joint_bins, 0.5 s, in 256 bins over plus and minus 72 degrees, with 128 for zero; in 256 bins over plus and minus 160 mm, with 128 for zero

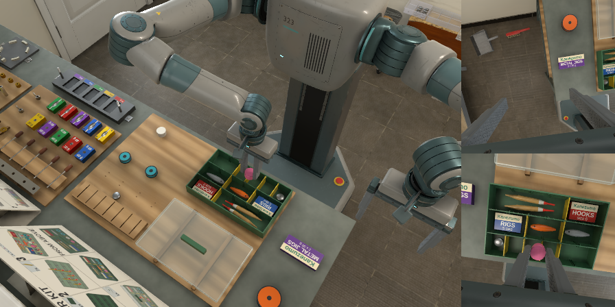R joints 102 10 -106 117 -86 72 -77, 447 34 87, 0 -1 -100, 1 -100 1, 31. L joints 105 69 -83 113 -77 107 -134, 493 423 258, 0 0 -100, 0 -100 0, 128. Torso joints 652. Base. Camera 975 352 1053, -46 -34 -82, -57 82 -1

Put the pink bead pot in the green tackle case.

127 127 128 128 127 128 130 52 128 128 128 128 128 128 128 255 128 128 128 128
